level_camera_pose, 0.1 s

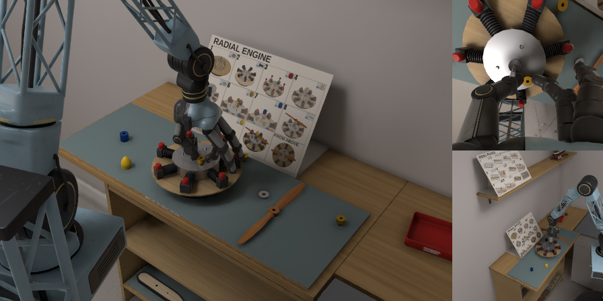R -55 829 1124, 7 100 3, 94 -6 -33, 14, tips 0 -19 175, 30 96 176, 0 18 178, -30 94 176. Base. Camera 1844, 1 59 81, 100 -1 0
R486707531507600503594494467014t500500500i500500500m500500500r500500500 B500500500

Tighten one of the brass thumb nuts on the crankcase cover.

R486707530507600503594494468001t500503499m500495499
